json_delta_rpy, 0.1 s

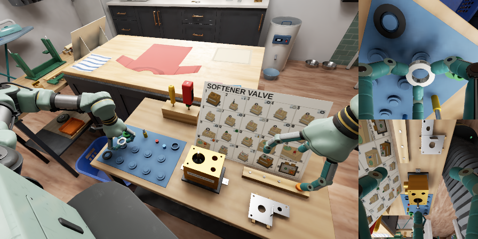R 515 -175 243, -8 26 -96, -97 20 14, 110, tips 0 -63 147, 55 31 147, -55 31 147. L 333 412 31, 0 0 -100, 22 98 0, 36, tips 0 29 132, 21 -12 132, -21 -12 132. Base. Camera 178 -125 651, 49 49 -72, 64 -76 -8

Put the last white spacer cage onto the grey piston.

{"left": {"position": {"x": 5.8, "y": -21.1, "z": 8.9}, "grip": 0.15}}
